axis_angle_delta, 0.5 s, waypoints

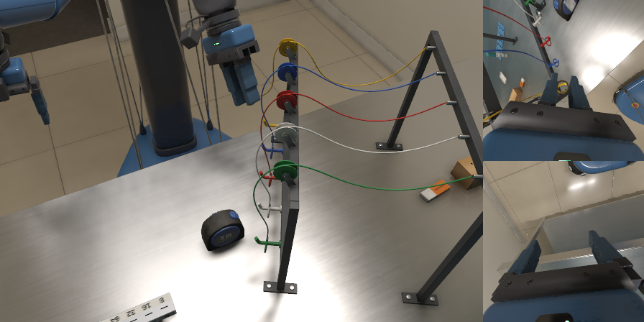R 355 -358 95, 8 -5 -100, 0 100 -5, 94. L 511 63 154, 56 12 -82, -74 -39 -56, 24. Base. Camera 1057 -152 659, -61 23 -76, 35 94 0

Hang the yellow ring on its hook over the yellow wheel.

right position: 0.0 0.0 0.0
left position: 1.1 2.2 -5.5; rotation: 0.93 -0.35 0.09 4.9; gripper: 1.6
base: 0.0 0.0 0.0
